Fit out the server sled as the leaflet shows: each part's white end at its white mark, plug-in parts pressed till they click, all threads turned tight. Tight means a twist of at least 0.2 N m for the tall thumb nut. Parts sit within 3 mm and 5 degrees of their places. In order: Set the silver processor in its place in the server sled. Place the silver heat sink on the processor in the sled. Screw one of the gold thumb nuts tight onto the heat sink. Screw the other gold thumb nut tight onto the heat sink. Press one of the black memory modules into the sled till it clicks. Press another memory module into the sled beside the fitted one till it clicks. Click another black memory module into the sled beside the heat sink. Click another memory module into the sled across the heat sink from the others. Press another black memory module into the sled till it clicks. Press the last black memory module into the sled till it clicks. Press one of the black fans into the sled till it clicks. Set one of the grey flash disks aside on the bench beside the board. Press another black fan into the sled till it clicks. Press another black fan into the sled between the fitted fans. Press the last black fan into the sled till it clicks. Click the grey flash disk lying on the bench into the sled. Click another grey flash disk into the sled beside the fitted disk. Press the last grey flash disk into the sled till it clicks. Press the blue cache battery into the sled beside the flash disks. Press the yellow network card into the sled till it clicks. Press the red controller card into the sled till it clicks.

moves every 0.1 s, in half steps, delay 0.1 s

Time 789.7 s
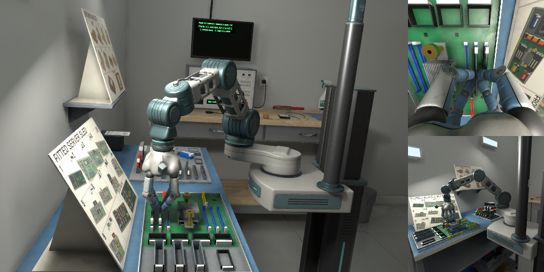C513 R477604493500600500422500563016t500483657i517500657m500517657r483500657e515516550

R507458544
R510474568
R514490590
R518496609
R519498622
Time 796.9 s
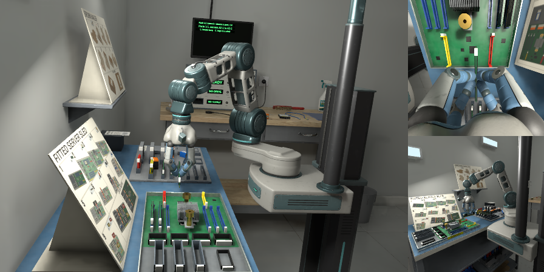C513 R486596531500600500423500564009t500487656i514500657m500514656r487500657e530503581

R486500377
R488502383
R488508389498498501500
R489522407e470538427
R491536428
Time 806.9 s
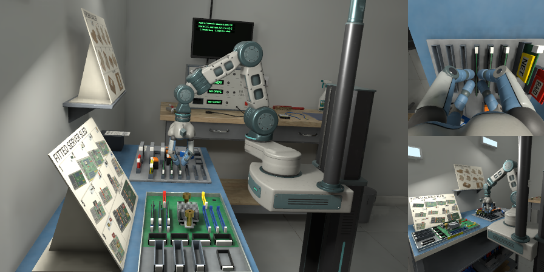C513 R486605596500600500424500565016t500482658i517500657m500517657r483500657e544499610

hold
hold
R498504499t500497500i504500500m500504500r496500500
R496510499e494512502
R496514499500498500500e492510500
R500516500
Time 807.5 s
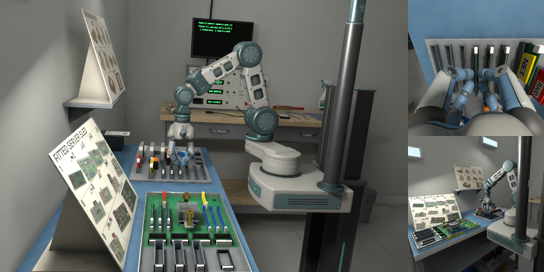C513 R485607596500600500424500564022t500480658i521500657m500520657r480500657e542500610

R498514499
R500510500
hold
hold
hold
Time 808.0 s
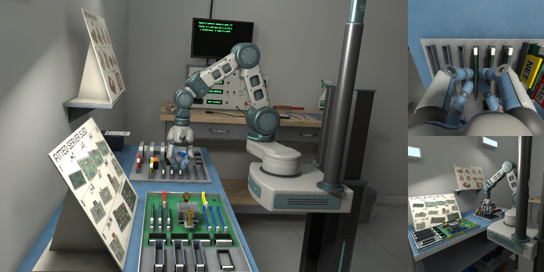C513 R485609596500600500423500564023t500479658i521500657m500521657r479500657e541501609

Rt500505500i496500500m500496500r505500500
hold
Rt500506500i496500500m500496500r505500500
Rt500506500i495500500m500496500r505500500
Rt500504500m500495500r505500500
Rt500500499i501500500m500501500r503500500
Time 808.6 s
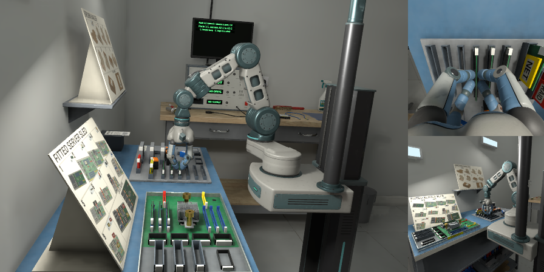C513 R485609596500600500423500564013t500486659i517500658m500517658r485500658e541501609

Rt500506496i493500496m500493496r507500496
Rt500511494i485500492m500485492r514500492
Rt500514492i479500488m500480488r519500488
Rt500513493i481500489m500481489
Rm500482490
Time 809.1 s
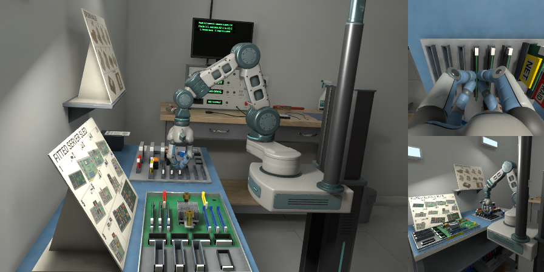C513 R485609596500600500423500564008t500488657i515500657m500515656r487500657e541501609

Ri482500490r517500490
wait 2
R500490500
R500478500
R500462500
R501456496
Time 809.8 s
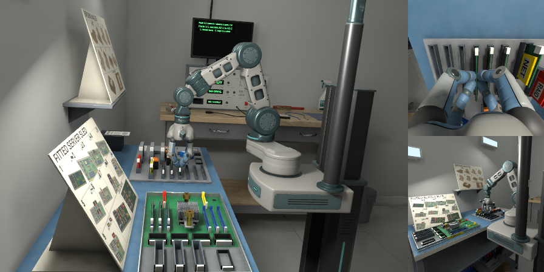C513 R485605596500600500423500564008t500488657i515500657m500515656r487500657e544500610

R506466484
R509482468
R520494446
R528498425
R534500404
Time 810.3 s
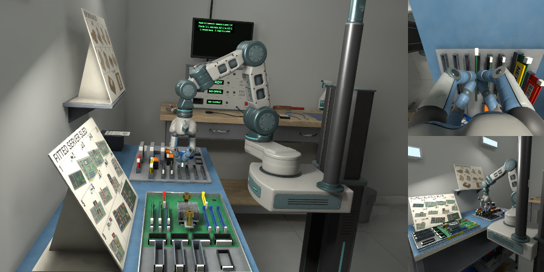C513 R489600585500600500423500564008t500488657i515500657m500515656r487500657e547498608

R538500389
R542500381
R544500381
R544500381
R543500379498498499500
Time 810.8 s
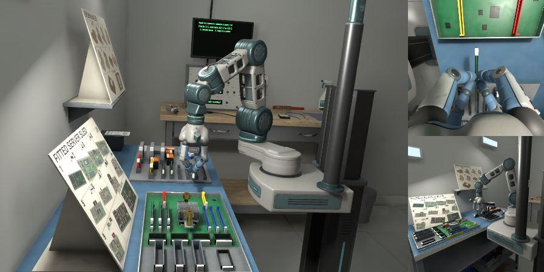C513 R499600557500600501423499564008t500488657i515500657m500515656r487500657e545497600

R543500379e479512444
R544500381
R544500383
R541500379
R541500384
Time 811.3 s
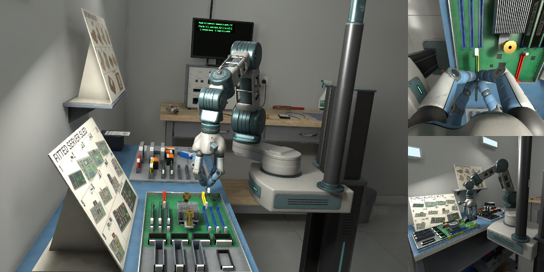C513 R513600522500600500423500563008t500488657i515500657m500515656r487500657e538501580

R540500390500498500500
R533506407
R526512426t500511494m501482490
R517518451m501482490
R510520470m501482490
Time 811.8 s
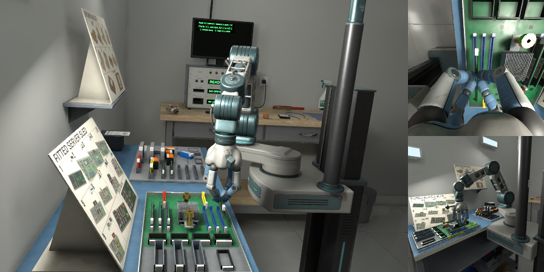C513 R521602499500600501422500563008t500488657i515500657m500515656r487500657e535505562

R504514486m501482490
Rm501482490
R501500502498500501500m501482490
Rm502482490
Rm502482490
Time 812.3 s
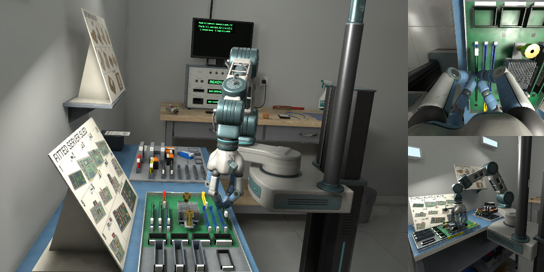C513 R522604497500600500422500563008t500488657i515500657m500515656r487500657e535506560

Ri481500489m502482490
R500504500m502482490
R500508500499500502500m502482490
R500510500m502482490
R500510500m502482490
R501508502m502482490
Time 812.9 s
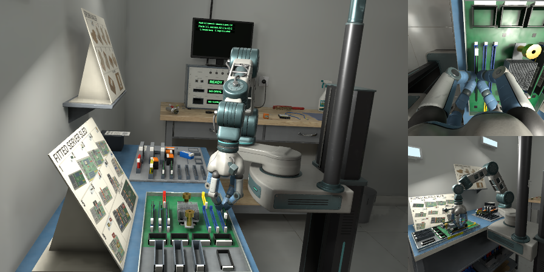C513 R522606497499600499422500563008t500488657i515500657m500515656r487500657e536506560

Rm502482490
R502500499t501511495m502482490
R501502498m502482490
R499506498m502482490
R500508500m502482490
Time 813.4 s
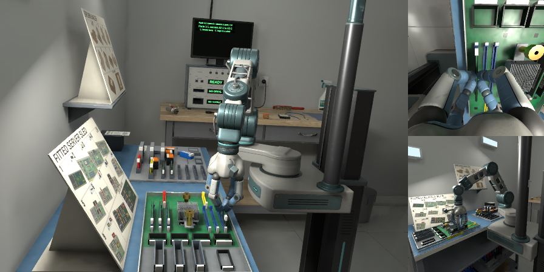C513 R522607497499600500422499563008t500488657i515500657m500515656r487500657e536507559

R500514500m502482490
R500520500m502482490
R499524498i482500490m502482490
R500524500m502482490
R500528500t500512493
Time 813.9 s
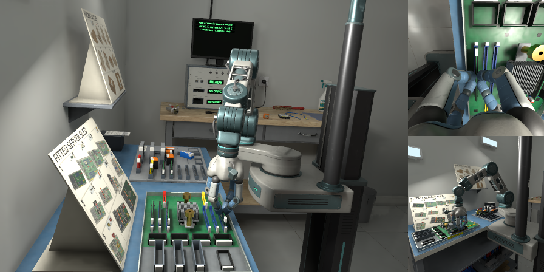C513 R522609497499600499422500563008t500488657i515500656m500515656r487500657e535507558

R499534498
Re499514490
hold
R501518502
R501510502
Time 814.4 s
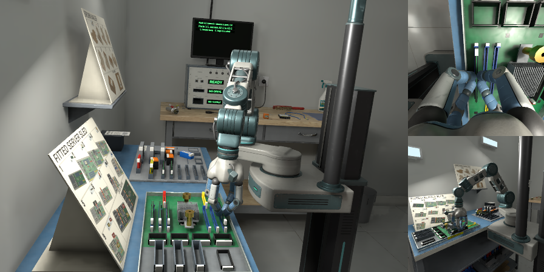C513 R522610497499600499422500563008t500488656i515500656m500515656r488500656e536508558

R501504502
R500498500
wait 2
Rt500509496i486500493m500487493r513500493
Rt500503499i495500498m500495498r505500498
Rt500499500i501500500m500501500r499500500
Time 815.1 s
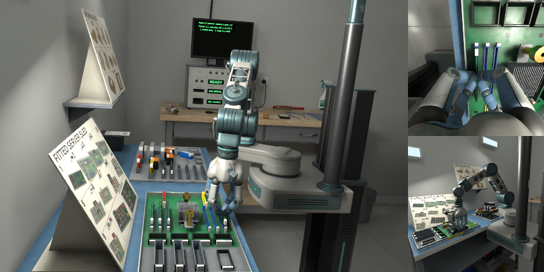C513 R522610497499600499422500563010t500487657i516500657m500516657r486500657e536508558

Rt500497500i503500500m500503500r497500500
Rt500495499i505500499m500505499r495500499
Rt500492500i507500500m500507500r493500500
Rt500492500i507500500m500507500r493500500
Rt500496501i502500501m500502501r496500501
R501498502i499500501m500499501
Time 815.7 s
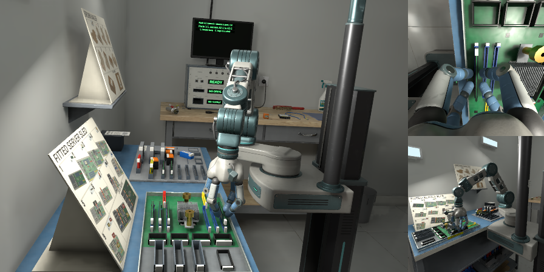C513 R522610497499600499422500563027t500477657i524500657m500524657r478500657e536508558

R501490502
R499478502t500501500
R497462505
R495454512
R488464529
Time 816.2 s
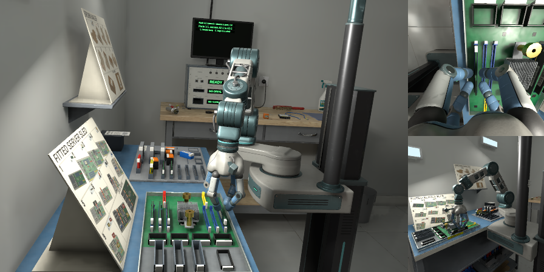C513 R521603498499600499422500563024t500478657i522500658m500522658r478500657e536505562

R479482548
R469494570
R461498587
R454500603
R449500611
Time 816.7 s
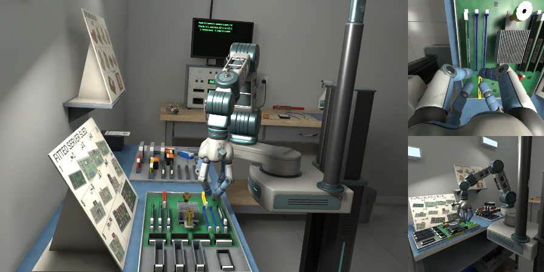C513 R514600515499600499422500563024t500478657i522500658m500522658r478500657e537502574

R450500613502500499500
R450500613502502499500
R450500613
R450500613
R450500613501500498500
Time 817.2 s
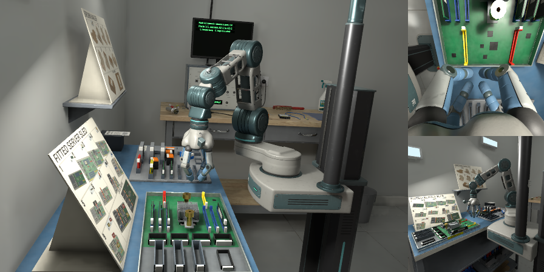C513 R498600549499600499423500563024t500478657i522500658m500522658r478500657e541498595

R450502613
R450502613502502499500
R450500613
R451500610
R455502603e492512529
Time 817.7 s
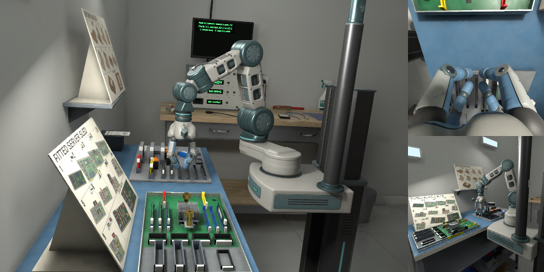C513 R485600579501600499423501564024t500478657i522500658m500522658r478500657e541499604

R463508586
R470516569
R478524544
R487524525
R495514512
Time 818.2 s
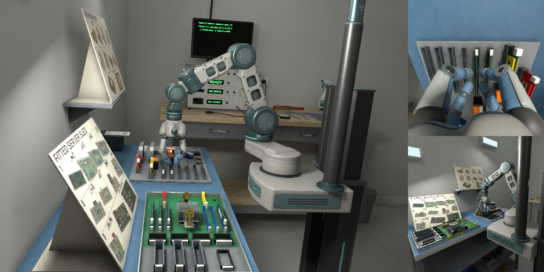C513 R477605595501600500423501564024t500478657i522500658m500522658r478500657e537502608

hold
hold
hold
R500504500
R499510498501502502500
R499514498
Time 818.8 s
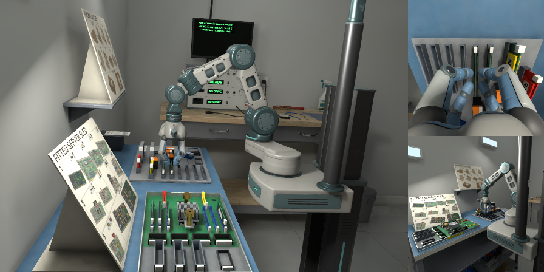C513 R477606596500600500423500564024t500478657i522500658m500522658r478500657e536502608

R502514499
R500512500
R500508500
R500504500
hold
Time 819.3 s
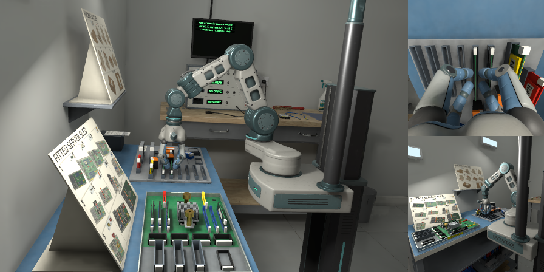C513 R477609595500600500424500565024t500478657i522500658m500522658r478500657e535503608

hold
Rt500505500i495500500m500495500r505500500
hold
Rt500505500i495500500m500495500r505500500
Rt500505500i495500500m500495500r505500500
Rt500505500i495500500m500495500r505500500
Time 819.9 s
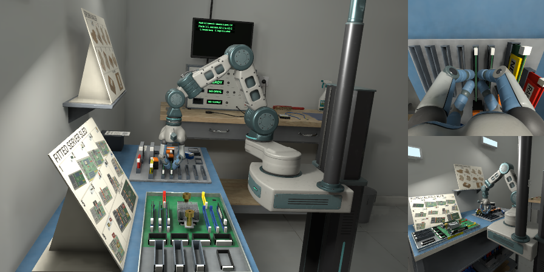C513 R477609595500600500424500564015t500483658i517500658m500517658r483500658e535503608

Rt500499500i499500500m500499500r505500500
Rt500505497i492500496m500492496r507500496
Rt500510494i485500491m500485491r514500492
Rt500514493i479500488m500479488r519500488
hold
Ri481500489m500481489
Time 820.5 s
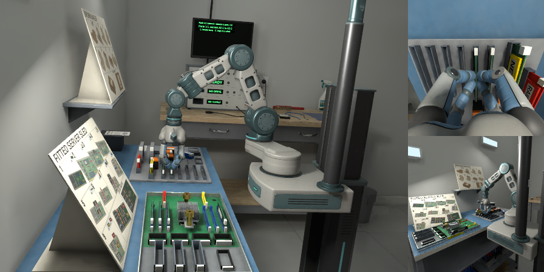C513 R477609595500600500424500564009t500486657i514500657m500514657r486500657e535503608

hold
hold
R500490500
R500478500
R501462498
R503454495
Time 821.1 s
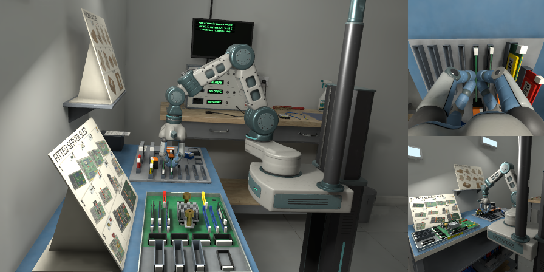C513 R477605595499600500424500564009t500487657i514500657m500514657r487500657e537501608

R506464486
R510482470
R520494446
R530498424
R536500404
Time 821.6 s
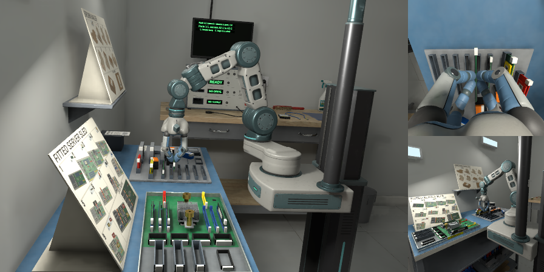C513 R482600584499600500424499565009t500487657i514500657m500514657r487500657e541499606

R542502387
R544500381499498498500
R546500380
R546500380
R546500380e488510451
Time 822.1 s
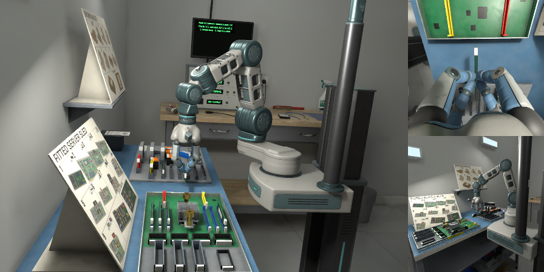C513 R494600553500600501423500564009t500487657i514500657m500514657r487500657e540499595

R544500381
R546500382
R545500378498498501500
R544500381
R545500384
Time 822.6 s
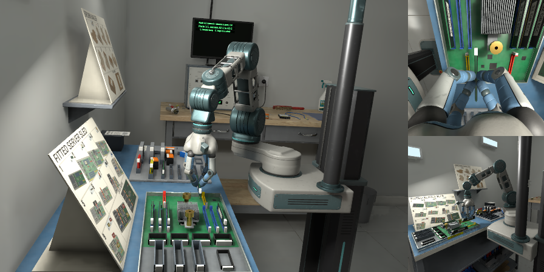C513 R506600521500600501423499563009t500487657i514500657m500514657r487500657e535502578

R542502389
R534508404
R528514425
R519518451
R510520472
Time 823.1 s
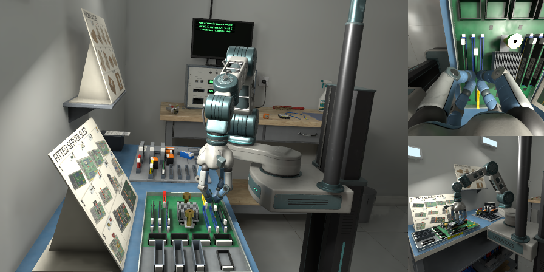C513 R515603498500600501423499563009t500487657i514500657m500514657r487500657e533506560

R505514488
hold
R500500500
hold
hold
R501502502499500498500
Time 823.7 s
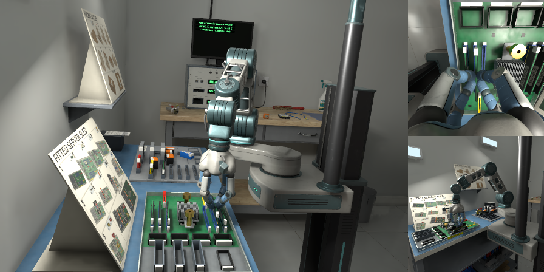C513 R516604496500600500423500563009t500487657i514500657m500514657r487500657e533507559

R503506503
R501510504499500498500
R501510502
R499508502
hold
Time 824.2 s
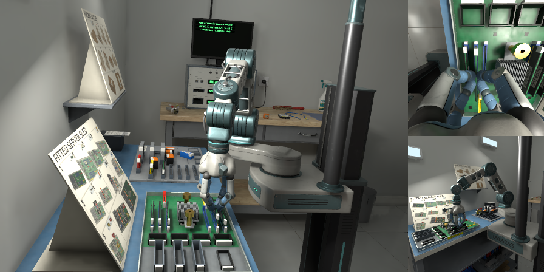C513 R516606497501600499423501563008t500487657i514500657m500514657r487500657e533507558

R502502499
R501502498
R499506498
R500512500e502512499
R501516502e501514498
